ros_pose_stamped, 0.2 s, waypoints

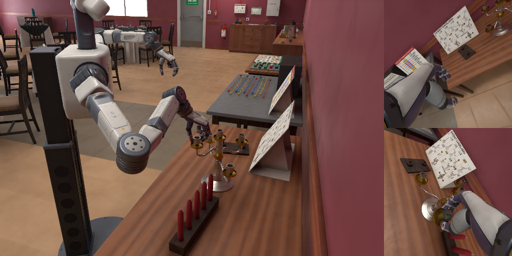R 473 -209 235, -1 -1 -100, 99 15 -1, 29, tips 14 24 124, 24 68 125, 6 68 125, -10 43 56, -22 42 51. L 429 400 373, 0 0 -100, -91 42 0, 55, tips 15 -12 125, 24 -82 125, 6 -82 126, -10 -40 66, -21 -39 59. Base. Camera 223 -1291 769, 19 90 -40, 98 -20 2
right_pose: {position: {x: 0.4729, y: -0.2088, z: 0.2348}, orientation: {x: 0.654, y: 0.757, z: -0.007, w: 0.001}}
right_gripper: {position: 0.0291}
right_thumb: {thumb_x: 0.0145, thumb_y: 0.0238, thumb_z: 0.1242}
right_index: {index_x: 0.0238, index_y: 0.0681, index_z: 0.1253}
right_middle: {middle_x: 0.0058, middle_y: 0.0677, middle_z: 0.1250}
right_ring: {ring_x: -0.0099, ring_y: 0.0430, ring_z: 0.0559}
right_little: {little_x: -0.0218, little_y: 0.0416, little_z: 0.0510}
left_pose: {position: {x: 0.4293, y: 0.3997, z: 0.3732}, orientation: {x: -0.536, y: 0.844, z: 0.000, w: 0.000}}
left_gripper: {position: 0.0553}
left_thumb: {thumb_x: 0.0147, thumb_y: -0.0121, thumb_z: 0.1247}
left_index: {index_x: 0.0241, index_y: -0.0822, index_z: 0.1254}
left_middle: {middle_x: 0.0064, middle_y: -0.0824, middle_z: 0.1256}
left_ring: {ring_x: -0.0102, ring_y: -0.0404, ring_z: 0.0660}
left_little: {little_x: -0.0212, little_y: -0.0394, little_z: 0.0592}
base: {forward: 0.0000, left: 0.0000, turn_left: 0.000}

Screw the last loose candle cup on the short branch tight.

right_pose: {position: {x: 0.4733, y: -0.2084, z: 0.2350}, orientation: {x: 0.457, y: 0.890, z: -0.002, w: 0.000}}
right_gripper: {position: 0.0345}
right_thumb: {thumb_x: 0.0146, thumb_y: 0.0220, thumb_z: 0.1243}
right_index: {index_x: 0.0238, index_y: 0.0711, index_z: 0.1254}
right_middle: {middle_x: 0.0058, middle_y: 0.0706, middle_z: 0.1250}
right_ring: {ring_x: -0.0099, ring_y: 0.0431, ring_z: 0.0573}
right_little: {little_x: -0.0214, little_y: 0.0414, little_z: 0.0514}
left_pose: {position: {x: 0.4293, y: 0.3996, z: 0.3731}, orientation: {x: -0.536, y: 0.844, z: 0.001, w: 0.000}}
left_thumb: {thumb_x: 0.0146, thumb_y: -0.0121, thumb_z: 0.1248}
left_ring: {ring_x: -0.0103, ring_y: -0.0403, ring_z: 0.0660}
left_little: {little_x: -0.0216, little_y: -0.0394, little_z: 0.0585}
